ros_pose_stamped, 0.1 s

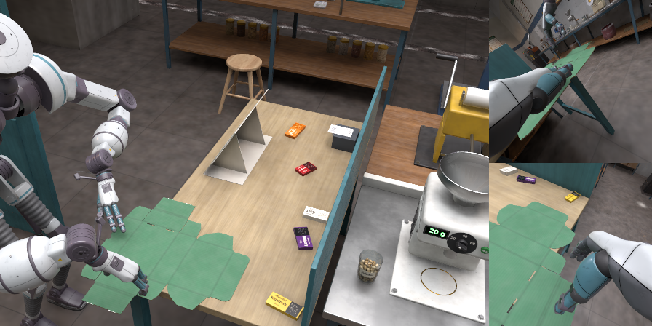R 702 -255 888, -23 25 -94, 97 8 -22, 107, tips 22 -6 154, 30 120 155, 6 123 155. L 424 59 763, 20 -16 -97, -74 62 -26, 35, tips 73 -128 92, 38 -177 119, 6 -190 126. Base. Camera 1396 -1085 2135, -27 75 -60, 93 36 3
right_pose: {position: {x: 0.7018, y: -0.2555, z: 0.8881}, orientation: {x: -0.678, y: -0.714, z: -0.011, w: 0.175}}
right_gripper: {position: 0.1074}
right_thumb: {thumb_x: 0.0216, thumb_y: -0.0063, thumb_z: 0.1536}
right_index: {index_x: 0.0300, index_y: 0.1196, index_z: 0.1550}
right_middle: {middle_x: 0.0062, middle_y: 0.1234, middle_z: 0.1545}
left_pose: {position: {x: 0.4240, y: 0.0593, z: 0.7632}, orientation: {x: -0.418, y: 0.899, z: -0.118, w: 0.058}}
left_gripper: {position: 0.0350}
left_thumb: {thumb_x: 0.0726, thumb_y: -0.1280, thumb_z: 0.0916}
left_index: {index_x: 0.0376, index_y: -0.1773, index_z: 0.1194}
left_middle: {middle_x: 0.0064, middle_y: -0.1896, middle_z: 0.1261}
base: {forward: 0.0000, left: 0.0000, turn_left: 0.000}

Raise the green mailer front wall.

right_pose: {position: {x: 0.7312, y: -0.2625, z: 0.8890}, orientation: {x: -0.657, y: -0.716, z: -0.082, w: 0.224}}
right_gripper: {position: 0.1003}
right_thumb: {thumb_x: 0.0216, thumb_y: -0.0023, thumb_z: 0.1536}
right_index: {index_x: 0.0300, index_y: 0.1174, index_z: 0.1549}
right_middle: {middle_x: 0.0062, middle_y: 0.1183, middle_z: 0.1546}
left_pose: {position: {x: 0.4240, y: 0.0583, z: 0.7612}, orientation: {x: -0.418, y: 0.899, z: -0.117, w: 0.058}}
left_gripper: {position: 0.0349}
left_thumb: {thumb_x: 0.0728, thumb_y: -0.1279, thumb_z: 0.0921}
left_index: {index_x: 0.0377, index_y: -0.1774, index_z: 0.1193}
left_middle: {middle_x: 0.0064, middle_y: -0.1895, middle_z: 0.1262}
base: {forward: -0.0001, left: 0.0000, turn_left: -0.001}
